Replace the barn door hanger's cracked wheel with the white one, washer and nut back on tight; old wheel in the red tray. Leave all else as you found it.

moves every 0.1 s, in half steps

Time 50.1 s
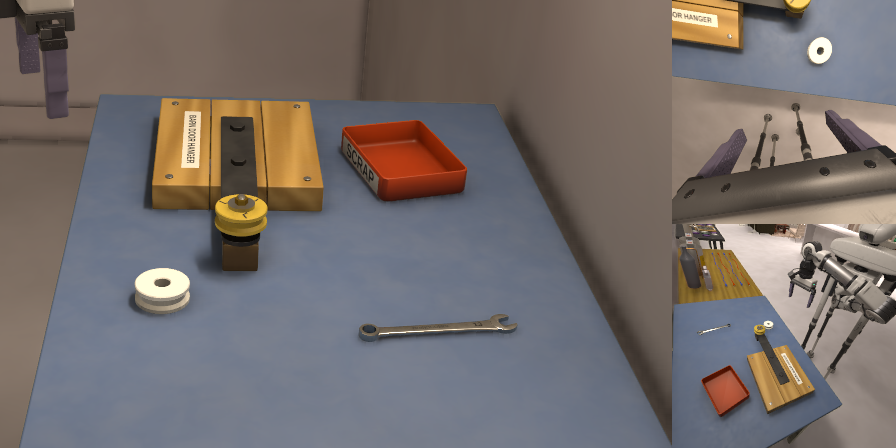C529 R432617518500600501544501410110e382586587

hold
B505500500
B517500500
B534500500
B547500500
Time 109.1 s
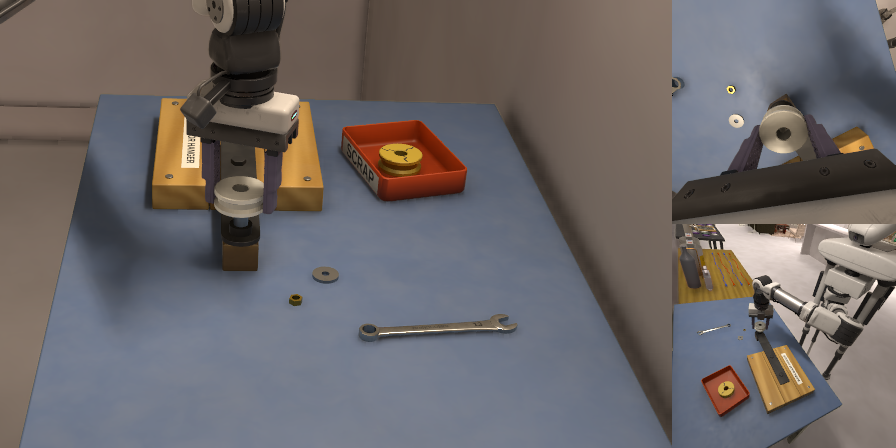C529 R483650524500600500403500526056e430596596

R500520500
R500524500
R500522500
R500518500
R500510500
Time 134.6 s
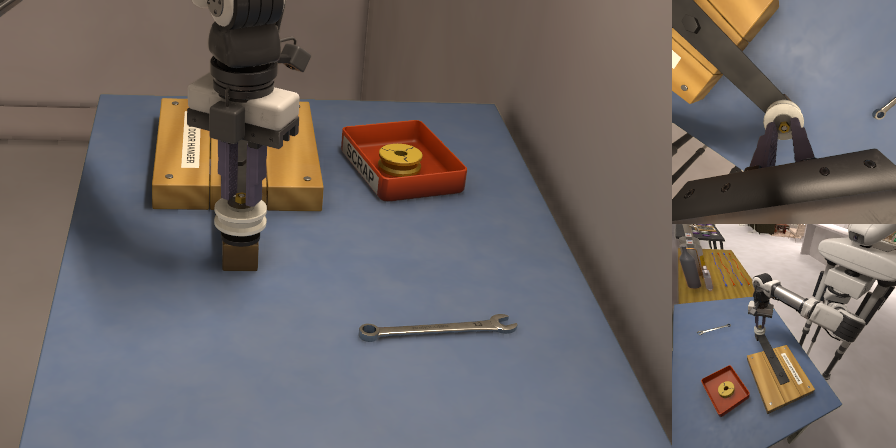C529 R483647523500600500595500469020e429593595

R501500498498382499500e500500500
R500500500499380502500e503502499
R500500500499380502500e502504501
R500500500500382500500e496492499
R500500500500382500500e497498501
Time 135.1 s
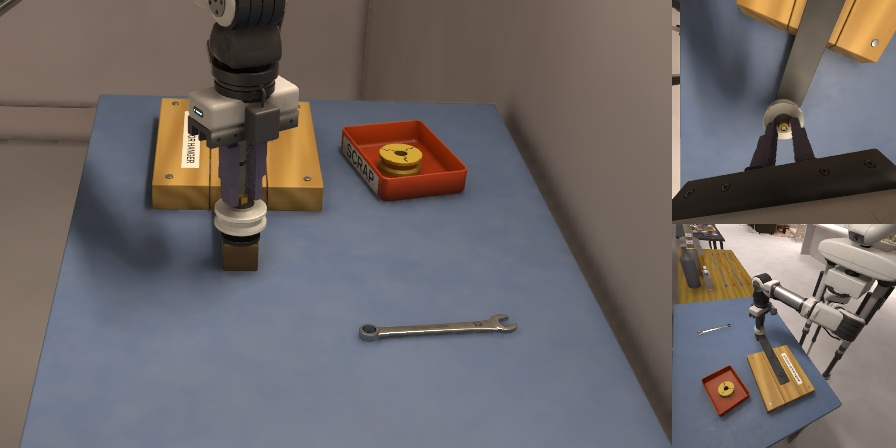C529 R483648523500600501572500569020e430592595

R500500500500380500500e497496501
R500500500498380499500e501506503
R500500500500380500500e497498501
R500500500500380500500e502506501
R500500500500382500500e500500500
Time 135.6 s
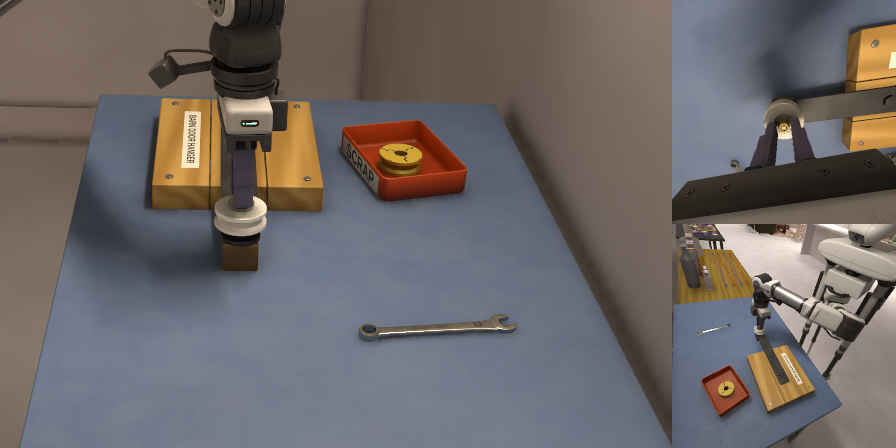C529 R483647523500600500471500596020e430593595

R500500500500382500500e502504501
R500500500500380500500e498496499
R501500498500380500500e502504501
R500500500500380500500
R500500500498390499480e491474495
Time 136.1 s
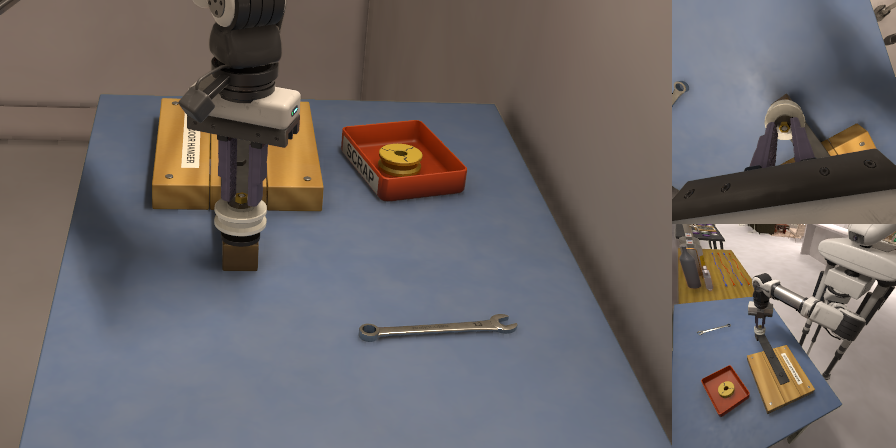C529 R484648523500600500402500519020e429592595

R500498500500430500500
R500500500500474500500
R500502500500496500500
hold
hold
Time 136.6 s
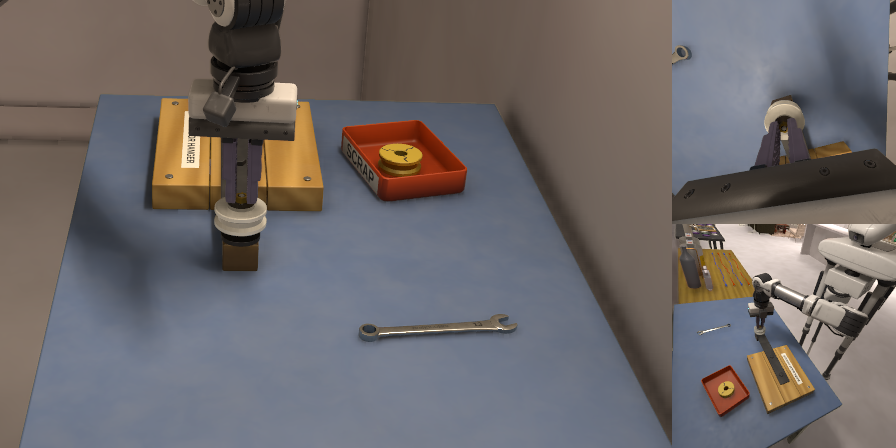C529 R483647523500600500400500498012e428589594

R500500500500508500500
R500500500500548500500
R500500500500592500500
R500500500500614500500e516548510
R500500500500618500500
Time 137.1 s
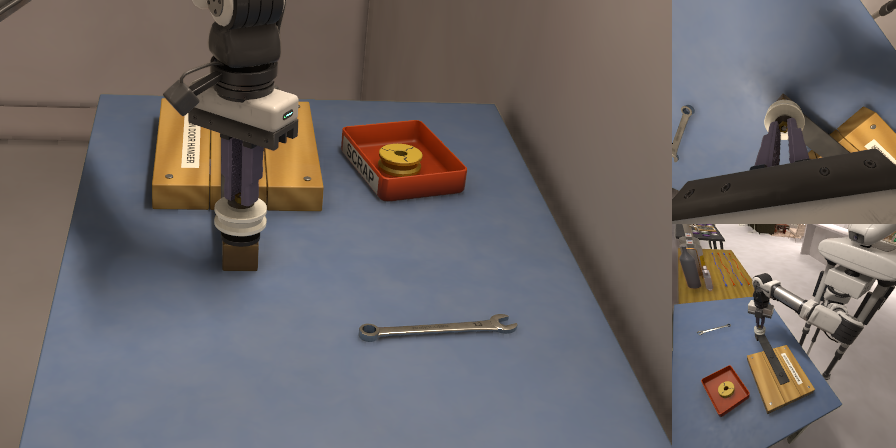C529 R483647523500600500414500551012e430595596

R502502501500620500500
R502502501500620500500
R502502501500618500500
R502502501501618498500e502508501
R502502501501620498500
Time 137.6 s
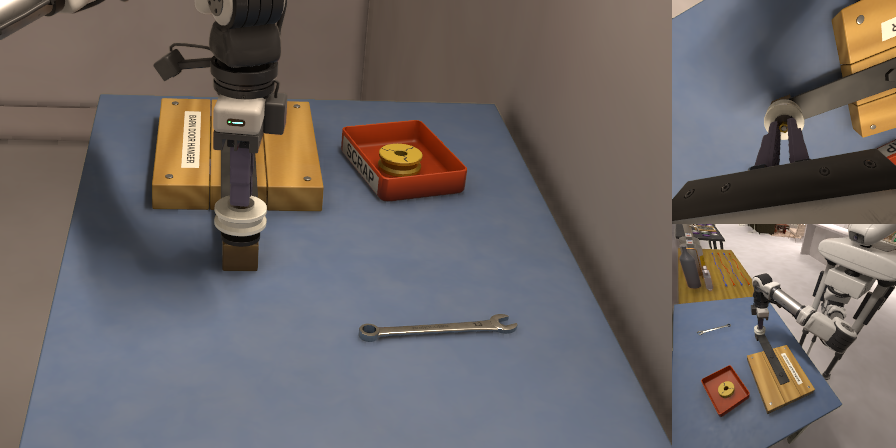C529 R483647523500600500516500599012e433603597

R502502501501620498500e496492501
R502502501500618500500
R500502500501618498500e500502500
R500502500501620498500e499492497
R500502500501620498500
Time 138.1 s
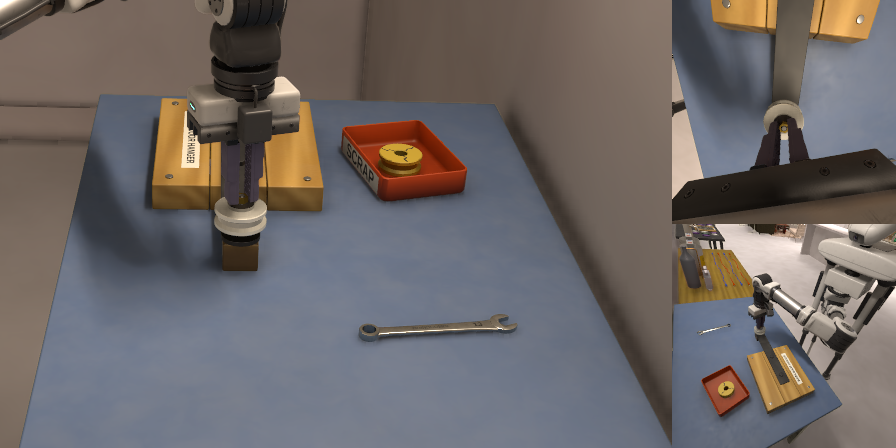C529 R483647523500600500595500531012e433603597

R500502500501620498500e501498498
R500502500503620499500e501496498
R500502500501618498500e501496496
R500502500500618500500e498496499
R500502500500620500500
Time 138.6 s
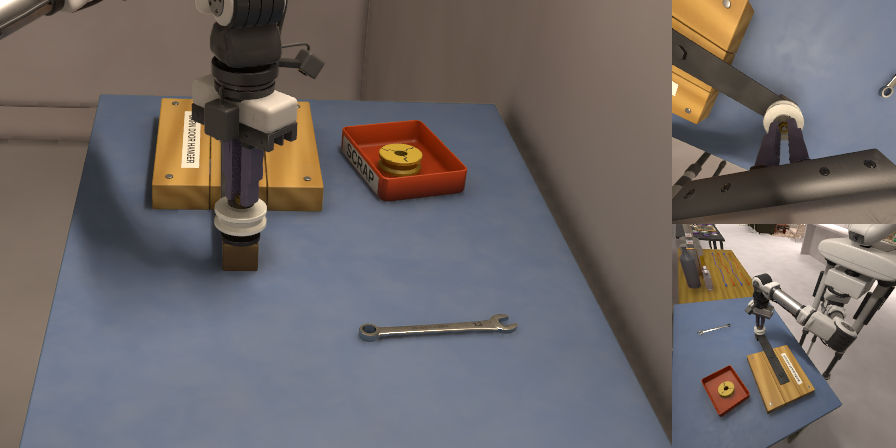C529 R484648523500600500572500430012e433603597

R500502500500620500500e500498500
R500502500500620500500e500498500
R500502500501618498500e499504502
R500502500501618498500e501500498
R500502500500612500510
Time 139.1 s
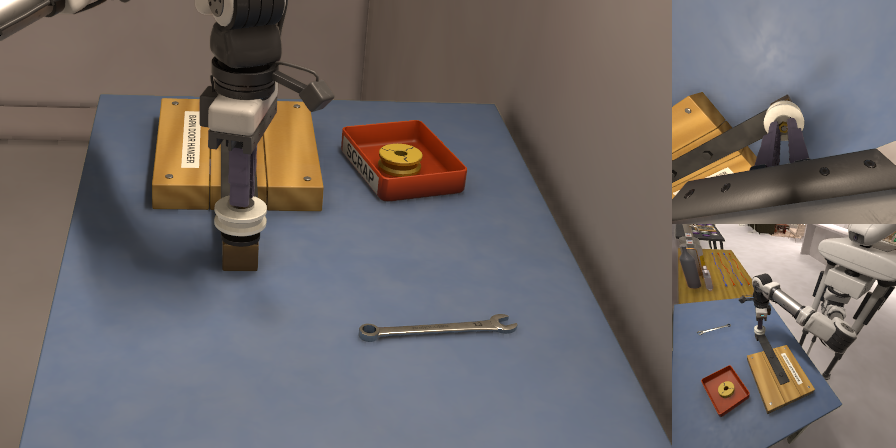C529 R484648523500600500472500404012e433604597

R500502500500572500508
hold
R500500500501504498500
R500498500500492500500
R500498500500452500500
